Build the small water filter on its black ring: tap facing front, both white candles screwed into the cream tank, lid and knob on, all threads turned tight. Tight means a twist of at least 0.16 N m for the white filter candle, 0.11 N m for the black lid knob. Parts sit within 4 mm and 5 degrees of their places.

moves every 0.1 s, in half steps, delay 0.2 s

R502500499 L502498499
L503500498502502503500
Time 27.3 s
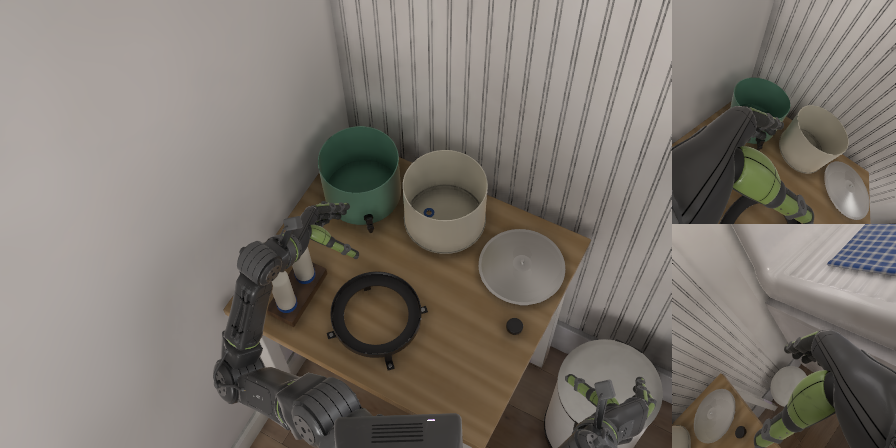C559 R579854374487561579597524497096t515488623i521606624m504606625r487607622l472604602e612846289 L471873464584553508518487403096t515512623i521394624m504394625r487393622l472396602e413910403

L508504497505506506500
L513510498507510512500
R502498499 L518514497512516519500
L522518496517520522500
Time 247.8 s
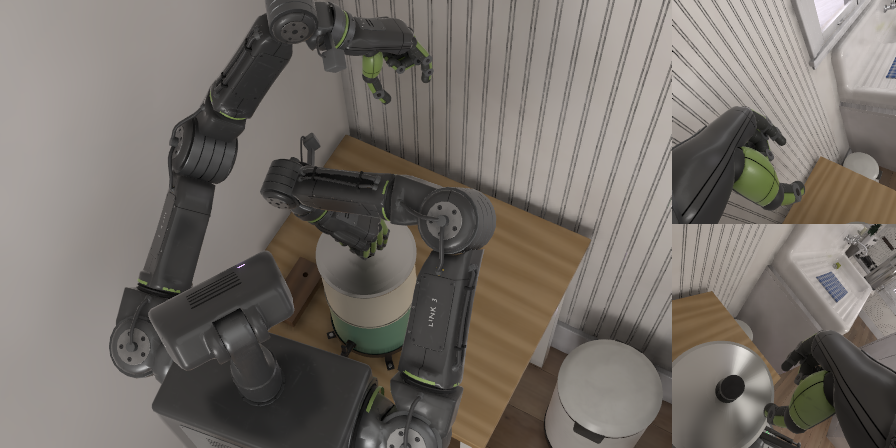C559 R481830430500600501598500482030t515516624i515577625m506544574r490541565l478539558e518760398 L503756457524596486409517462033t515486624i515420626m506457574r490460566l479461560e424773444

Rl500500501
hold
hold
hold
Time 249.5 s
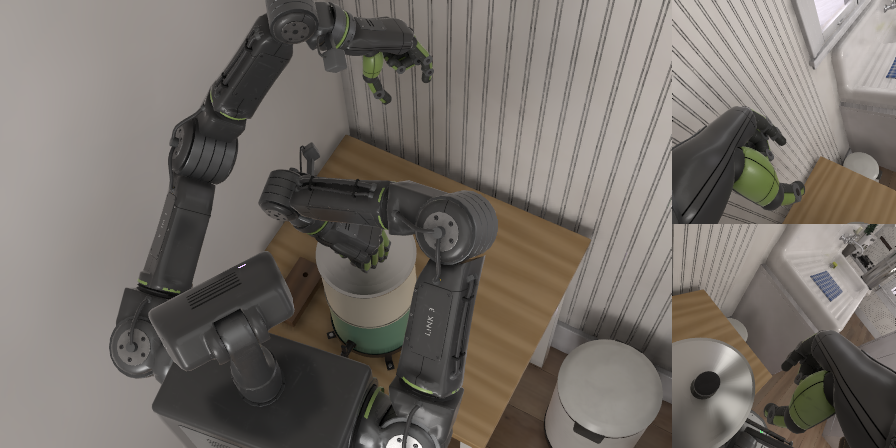C559 R481828426500600501598500482030t515516624i515577625m506544574r490540566l478539559e518757395 L503756457524596486409517462033t515486624i515420626m506457574r490460566l479461560e424773444

done
